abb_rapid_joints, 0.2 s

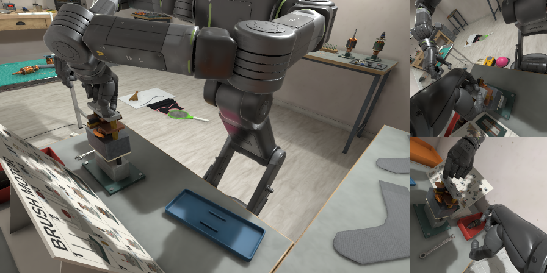R joints 106 79 -121 124 60 -23 28, 436 -247 1020, 25 17 -95, 78 54 31, 33, tips 15 13 109, 15 80 110, 7 43 74, -10 40 66, -22 39 59. L joints 85 14 -84 69 119 -82 -76, 447 -30 1024, 1 1 -100, 64 77 1, 4, tips 17 -32 107, 18 -57 108, 7 -45 62, -10 -42 56, -22 -42 51. Torso joints 358. Base. Camera 694 490 1303, -64 -56 -52, -69 72 6
T_ROB_R: MoveAbsJ [106.3,78.7,-120.7,124.4,60.2,-23.3,28.3], vmax, fine, tool0;
T_ROB_R: g_MoveTo 33.4;
T_ROB_R: Set_thumb [15.0,13.3,109.4];
T_ROB_R: Set_index [15.2,80.4,110.3];
T_ROB_R: Set_middle [6.5,43.1,74.4];
T_ROB_R: Set_ring [-9.7,40.4,65.7];
T_ROB_R: Set_little [-21.7,39.0,59.1];
T_ROB_L: MoveAbsJ [85.0,13.7,-84.3,69.5,118.7,-82.2,-76.1], vmax, fine, tool0;
T_ROB_L: g_MoveTo 4.1;
T_ROB_L: Set_thumb [17.4,-31.9,106.6];
T_ROB_L: Set_index [18.4,-57.0,108.2];
T_ROB_L: Set_middle [6.7,-45.1,62.3];
T_ROB_L: Set_ring [-9.9,-41.8,56.2];
T_ROB_L: Set_little [-22.0,-42.1,50.7];
Set_torso [358.0];
Set_base [0.0,0.0,0.0];

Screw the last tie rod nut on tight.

T_ROB_R: MoveAbsJ [106.0,78.7,-120.8,124.3,59.7,-23.0,28.6], vmax, fine, tool0;
T_ROB_R: g_MoveTo 33.5;
T_ROB_R: Set_thumb [15.1,13.6,109.3];
T_ROB_R: Set_index [15.2,80.2,110.3];
T_ROB_R: Set_middle [6.5,43.1,74.1];
T_ROB_R: Set_ring [-9.7,40.4,65.1];
T_ROB_R: Set_little [-21.4,39.0,58.9];
T_ROB_L: MoveAbsJ [85.9,22.7,-87.3,84.5,111.2,-62.6,-46.1], vmax, fine, tool0;
T_ROB_L: g_MoveTo 8.0;
T_ROB_L: Set_thumb [17.4,-31.0,106.6];
T_ROB_L: Set_index [17.6,-62.8,108.1];
T_ROB_L: Set_middle [6.7,-43.1,69.3];
T_ROB_L: Set_ring [-9.9,-40.8,60.2];
T_ROB_L: Set_little [-22.0,-41.1,53.6];
Set_torso [359.9];
Set_base [0.2,0.1,0.0];
